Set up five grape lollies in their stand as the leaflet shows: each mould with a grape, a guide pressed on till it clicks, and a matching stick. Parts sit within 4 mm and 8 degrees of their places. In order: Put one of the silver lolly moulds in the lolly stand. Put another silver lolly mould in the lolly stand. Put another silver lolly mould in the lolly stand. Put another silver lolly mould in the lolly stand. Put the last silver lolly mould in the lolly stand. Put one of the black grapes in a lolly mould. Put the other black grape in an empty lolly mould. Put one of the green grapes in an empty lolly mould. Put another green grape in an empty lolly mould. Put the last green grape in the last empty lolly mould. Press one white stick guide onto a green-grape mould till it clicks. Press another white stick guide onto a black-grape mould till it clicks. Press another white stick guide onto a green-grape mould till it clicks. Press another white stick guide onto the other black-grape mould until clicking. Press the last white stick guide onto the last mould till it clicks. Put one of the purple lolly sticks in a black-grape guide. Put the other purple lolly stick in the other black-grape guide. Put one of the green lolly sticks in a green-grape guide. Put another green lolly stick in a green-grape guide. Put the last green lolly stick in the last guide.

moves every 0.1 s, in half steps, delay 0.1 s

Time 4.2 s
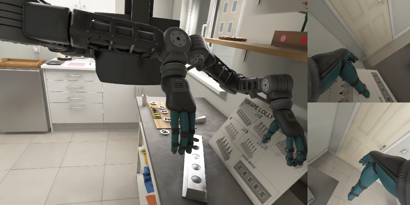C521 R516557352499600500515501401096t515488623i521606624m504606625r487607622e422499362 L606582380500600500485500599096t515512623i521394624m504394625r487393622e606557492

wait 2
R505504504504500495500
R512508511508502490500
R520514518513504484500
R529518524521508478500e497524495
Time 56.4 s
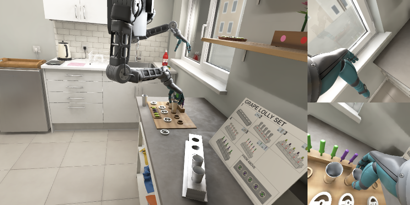C521 R543612551500600500599500483041t515517624i524573625m506574625r490540566e457553488 L564539671500600500401500517096t515512623i521394624m504394625r487393622e455518682

R500500500t500504500i500496500m500495500
Rt500500499i500501500m500495500
Rt500503499i499500500m500499499
Rt501508499i499498500m500498499r500500499
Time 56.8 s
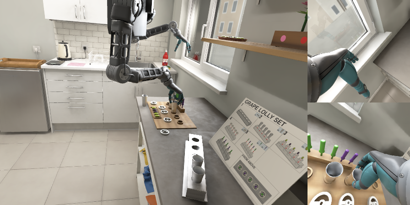C521 R543612551500600500599500483039t515517624i524572625m506570626r490540566e457553488 L564539671500600500401500517096t515512623i521394624m504394625r487393622e455518682

R500498500r500500497
R500482500t500505500
R500464497t500505499i500497499m500496499r500500497
R500456486500502500500t500507499i500496499r500500497
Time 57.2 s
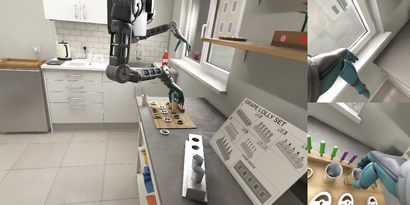C521 R543610551500600500599500483037t515519624i523572626m506571626r490540563e457553488 L564539671500600500401500517096t515512623i521394624m504394625r487393622e455518682

R503456469500504500500t500508499
R504470439500506500500r500500497e492492457
R506484411500508500500
R507492392500508500500r500501497
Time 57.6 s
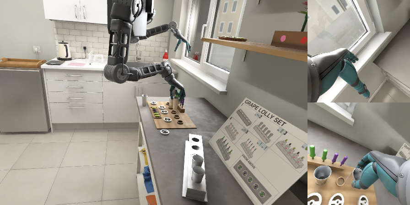C521 R544603542500600500598500480037t515519624i524571625m507571625r490540560e455552483 L564539671500600500401500517096t515512623i521394624m504394625r487393622e455518682

R506492391500508500500t500508499
R507492388500510500500m500496499r500501498
R508492387498510501500t500509499r500501498e485468430
R508492387498510501500i499496499e488464428
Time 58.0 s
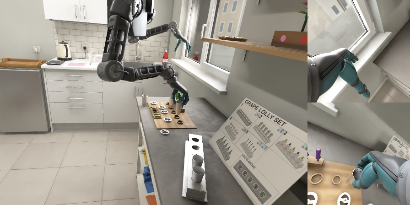C521 R545601516500600500596500473037t515519624i524571625m507571625r490542557e450546465 L564539671500600500401500517096t515512623i521394624m504394625r487393622e455518682

R508490387500510500500m500495498r500501499
R507492388500510500500
R507492388500510500500
R508492387499510498500t500510499
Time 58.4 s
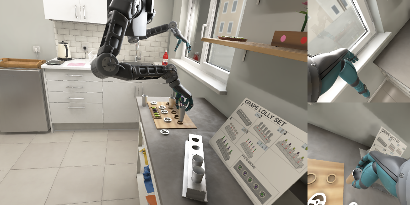C521 R547599492500600500594500466036t515519624i523571625m507570625r490543556e447538452 L564539671500600500401500517096t515512623i521394624m504394625r487393622e455518682

R506492386499510498500t500510498e491452443
R507492388500510500500
R508492387498510501500
R508492387500510500500
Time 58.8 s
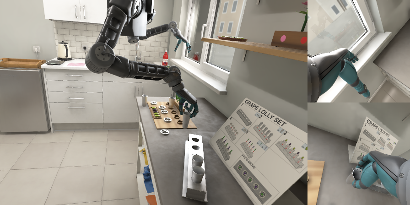C521 R548598471500600500592500460036t515520624i523571625m507571625r490543556e445530443 L564539671500600500401500517096t515512623i521394624m504394625r487393622e455518682

R507492388500510500500
R506492386500510500500e501448460
R507494388500510500500
R508494387500510500500
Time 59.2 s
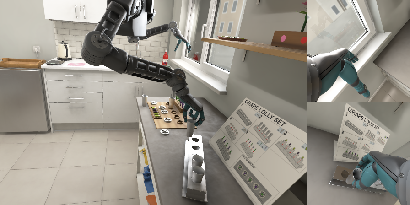C521 R550596444500600500588500453036t515520624i523571625m507571625r490543556e445517432 L564539671500600500401500517096t515512623i521394624m504394625r487393622e455518682

R508496389500510500500
R508498399497508500500
R505502416497506500500
R503514444500504500500t501511498i500495499
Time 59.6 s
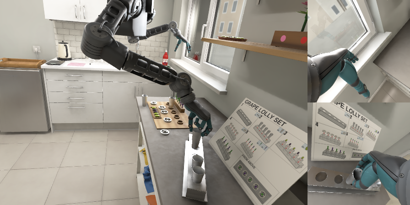C521 R551596425500600500586500448036t515520624i523571625m507571625r490543556e447512429 L564539671500600500401500517096t515512623i521394624m504394625r487393622e455518682

R501522470500504500500
R501518492
hold
hold
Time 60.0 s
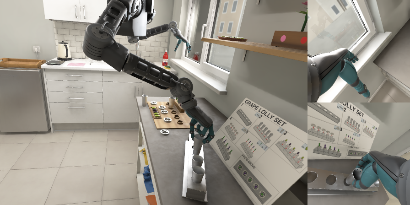C521 R552599419500600500584500446036t515520624i524571625m507571625r490543556e448513429 L564539671500600500401500517096t515512623i521394624m504394625r487393622e455518682

hold
hold
hold
R499506498502500499500
R499514498
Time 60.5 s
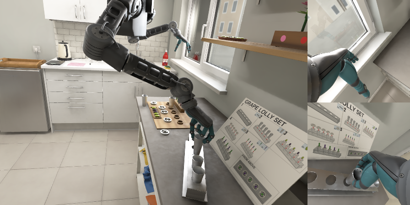C521 R552599419500600500584500446036t515520624i524571625m507571625r490543556e448513429 L564539671500600500401500517096t515512623i521394624m504394625r487393622e455518682

R497526500
R500536500
R499546498
R502550499
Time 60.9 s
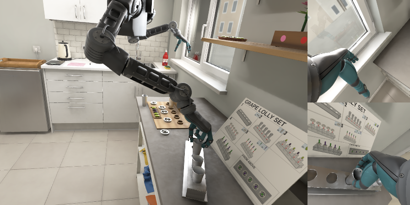C521 R552605419500600500584500446036t515520624i524571625m507571625r490543556e448517431 L564539671500600500401500517096t515512623i521394624m504394625r487393622e455518682

R500540500
R501526502
R500512500
hold
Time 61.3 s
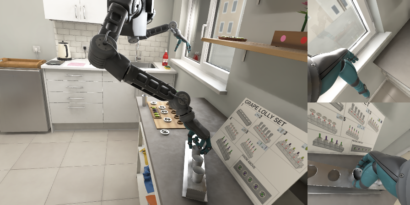C521 R552613419500600501584500446036t515520624i524571625m507571625r490543556e450522435 L564539671500600500401500517096t515512623i521394624m504394625r487393622e455518682

hold
hold
Rt501508499i499496499m499496499
R500498500t500503500i500499500m500499500
Rt500499500i500501500m500501500
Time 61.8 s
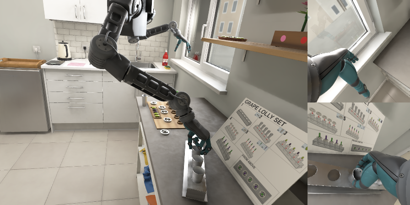C521 R552613419501600500584500446036t515520624i524571625m507571625r490543556e450522435 L564539671500600500401500517096t515512623i521394624m504394625r487393622e455518682

R500498500t500497500i500503500m501503500
R500498500t500495500i500505500m500505500
R500494500t500486500i500515500m500516500r500498504
R500480503t500489500r500497506
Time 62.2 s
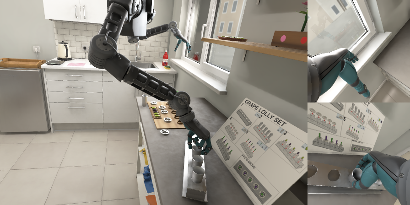C521 R552613419501600500584500446043t515516624i524574625m507574625r490543556e450522435 L564539671500600500401500517096t515512623i521394624m504394625r487393622e455518682

R498466511500498500500m500509500r500498508e493472480
R497464534500492500500e489470481
R495472559500486500500r500500504e486480490
R492484589501480502500e484494499
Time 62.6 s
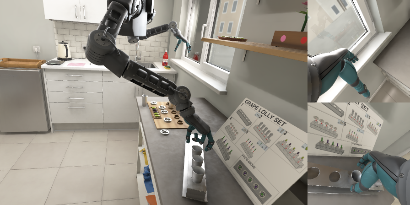C521 R552607422501600500586499449067t515506624i524587625m507588625r490540564e449518432 L564539671500600500401500517096t515512623i521394624m504394625r487393622e455518682

R491490606500476500500
R492494613500474500500
R492496613500474500500
R492496613500474500500
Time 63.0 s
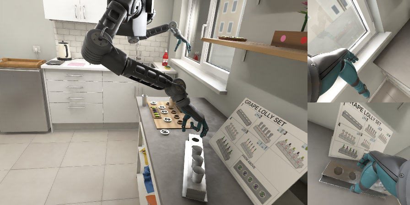C521 R549604445501600500594500465067t515505624i524588625m507588625r490540566e445519434 L564539671500600500401500517096t515512623i521394624m504394625r487393622e455518682

R490496615501474502500
R492496613503474500500
R493496612502474499500
R490496615500474500500e511528522
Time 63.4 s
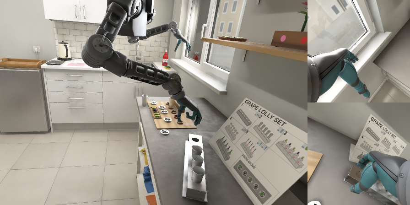C521 R548603466500600500598500481067t515505624i524588625m507588625r490540566e445523437 L564539671500600500401500517096t515512623i521394624m504394625r487393622e455518682

R490496615500474500500e514528524
R493494612500474500500e515532528
R492496613500476500500e516536533
R490496615500476500500e518538536
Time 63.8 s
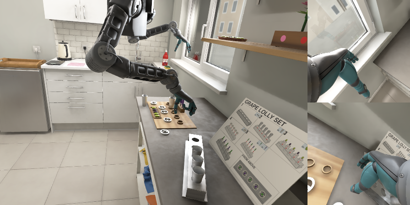C521 R546602493501600500600499502067t515505624i524588625m507588625r490540566e448532444 L564539671500600500401500517096t515512623i521394624m504394625r487393622e455518682

R492494613500474500500
R492496613501474502500
R492496613501474502500
R490496615500474500500
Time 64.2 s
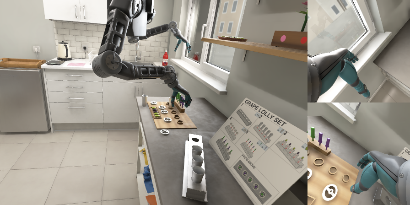C521 R544601515500600500598500519067t515505624i524588625m507588625r490540566e452538451 L564539671500600500401500517096t515512623i521394624m504394625r487393622e455518682

R491496612500474500500
R492494613500474500500
R492494613500474500500
R490496615500474500500
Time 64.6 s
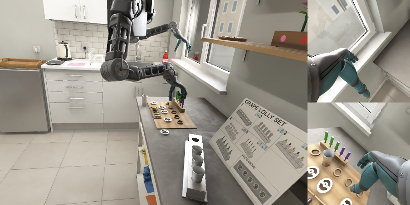C521 R542600542500600500592500539067t515505624i524588625m507588625r490540566e460547465 L564539671500600500401500517096t515512623i521394624m504394625r487393622e455518682

R491496612501476502500e541524559
R492498601501478502500e541518554
R494504585500480500500e533512547
R495514555502486499500
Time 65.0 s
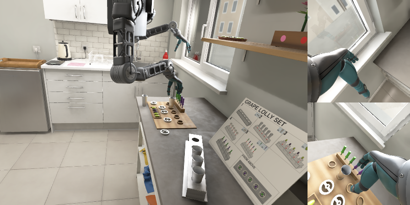C521 R540599564500600500584500554067t515505624i524588625m507588625r490540566e468551477 L564539671500600500401500517096t515512623i521394624m504394625r487393622e455518682

R498522528
R499518508
hold
hold
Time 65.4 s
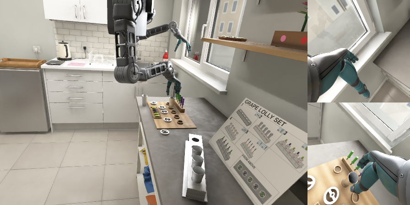C521 R539603570500600500582499558067t515505624i524588625m507588625r490540566e469552480 L564539671500600500401500517096t515512623i521394624m504394625r487393622e455518682

hold
R500500500
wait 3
R502506499t500505500i500494500m500495500
R503514500
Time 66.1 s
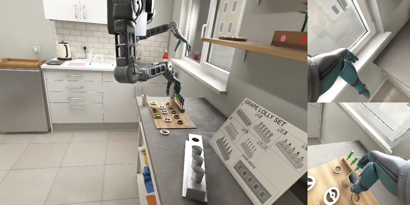C521 R539603570500600501582499558065t515506624i524586625m507587625r490540566e469552480 L564539671500600500401500517096t515512623i521394624m504394625r487393622e455518682

R503524500498500501500t500505500i500494500m500495500
R503530500t500505500i500494500m500495500
R502532499m500495500
R500530500t500504500i500495500m500495500
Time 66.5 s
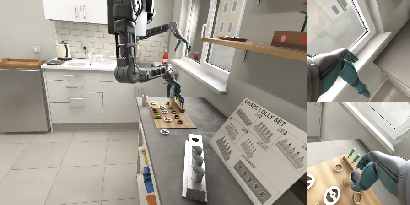C521 R540608570500600500582500558052t515512624i524579625m507580626r490540566e469552481 L564539671500600500401500517096t515512623i521394624m504394625r487393622e455518682

R500522500t500504500i500495500m500495500
R500514500t500504500m500495500
R500506500t500504500i500496500m500495500
Rt500504500i500496500m500494500
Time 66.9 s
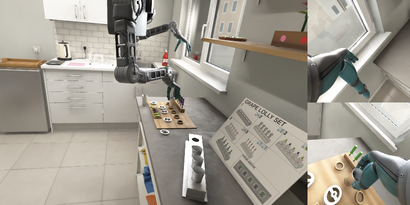C521 R540612570500600500582500558041t515517624i524573625m507573626r490540566e469552482 L564539671500600500401500517096t515512623i521394624m504394625r487393622e455518682

Rt500504500i500496500m500494500
Rt500501500i500501500m500499500
Rt500505499i499499500m500499499
Rt500510498i499497499m499497498r500501498
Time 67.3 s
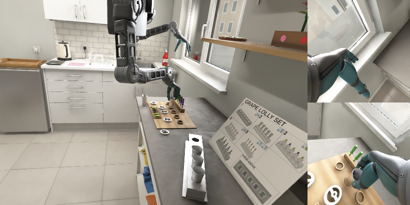C521 R540612570500600500582500558039t515518625i524572625m507571626r490540566e469552482 L564539671500600500401500517096t515512623i521394624m504394625r487393622e455518682

R500498500t501512498i499495499m499494498r500500497
R500482500i500494499r500500497
R500464497m500493498r500500497
R501454484t500511498r500500497
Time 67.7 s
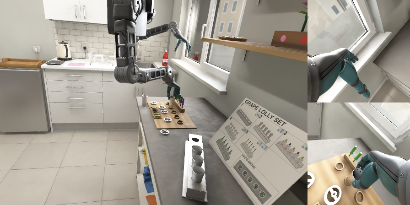C521 R540609570500600500582500558036t515520624i524571625m506570625r490540562e468552481 L564539671500600500401500517096t515512623i521394624m504394625r487393622e455518682

R505458465500502500500r500500497
R508472435500506500500
R510484410500508500500r500501497
R513492393500508500500
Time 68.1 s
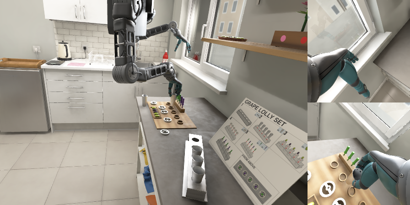C521 R541602557500600500584500555036t515520624i524571625m506570625r490541559e466549471 L564539671500600500401500517096t515512623i521394624m504394625r487393622e455518682

R514494388500508500500e486464417
R514494385500510500500r500501499e486460417
R514492385500510500500e484456421
R513492386500510500500e483452427
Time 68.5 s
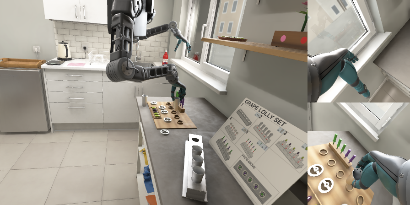C521 R544601533500600500587500549036t515520624i524571625m506570625r490542557e463541454 L564539671500600500401500517096t515512623i521394624m504394625r487393622e455518682

R514492388500510500500r500501499
R513494386500510500500
R513494386500510500500
R513494386500510500500
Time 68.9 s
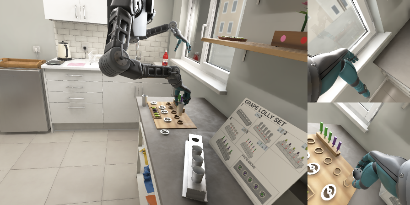C521 R547600512500600500590500544036t515520624i524571625m506570625r490543556e460533443 L564539671500600500401500517096t515512623i521394624m504394625r487393622e455518682

R516494386498510501500
R514494385498508501500
R514492385500508500500
R513492386500510500500
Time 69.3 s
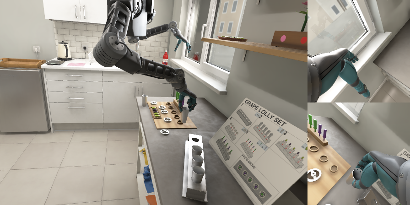C521 R550598485500600500593500537036t515520624i524571625m506570625r490543556e457516429 L564539671500600500401500517096t515512623i521394624m504394625r487393622e455518682

R514492388500510500500
R514494388500510500500
R514494385500510500500
R513494386500510500500
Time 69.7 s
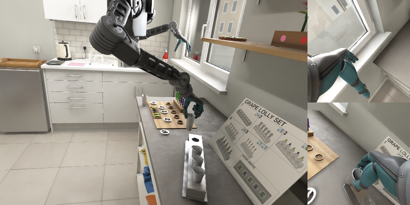C521 R553597461500600500595500530036t515520624i524571625m506570625r490543556e458504423 L564539671500600500401500517096t515512623i521394624m504394625r487393622e455518682

R512492389499510498500
R512496399499508498500
R509502415500506500500
R507514444500506500500
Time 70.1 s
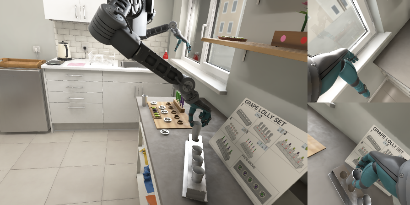C521 R555596442500600500597500525036t515520624i524571625m506570625r490543556e458498421 L564539671500600500401500517096t515512623i521394624m504394625r487393622e455518682

R504522471
R500520490
hold
R500500500
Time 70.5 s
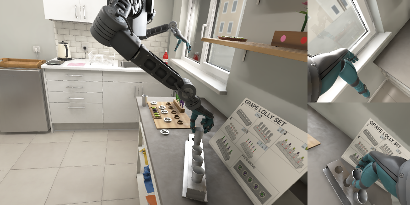C521 R556599436500600500597500523036t515520624i524571625m506570625r490543556e459499421 L564539671500600500401500517096t515512623i521394624m504394625r487393622e455518682

hold
hold
hold
R499504498503500500500
R499512498506500501500
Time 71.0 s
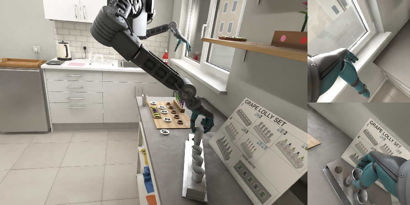C521 R556599436500600500597500523036t515520624i524571625m506570625r490543556e460500421 L564539671500600500401500517096t515512623i521394624m504394625r487393622e455518682

R499526498506500501500
R499538498
R500546500
R500550500t499511499i499494499m500495499
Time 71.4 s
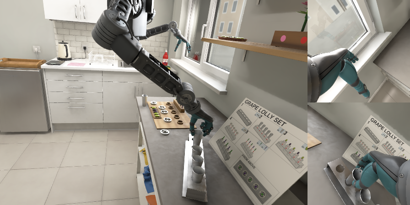C521 R556604435500600503597500522036t515520624i524571625m506570625r490543556e460503423 L564539671500600500401500517096t515512623i521394624m504394625r487393622e455518682

R500540500
R500526500
R500512500
hold
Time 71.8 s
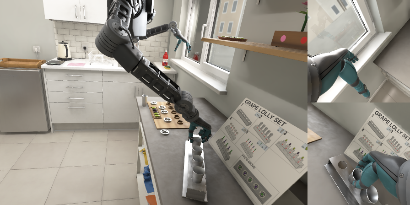C521 R556613436500600503597500522036t514519625i524570625m506571625r490543556e462510426 L564539671500600500401500517096t515512623i521394624m504394625r487393622e455518682

hold
Rt501509498i499496499m500496498
R500500500t500503500i500499500m500498500
Rt500499500i500501500m500501500
Rt500497500i500503500m500503500
R500498500t500495500i500505500m500505500
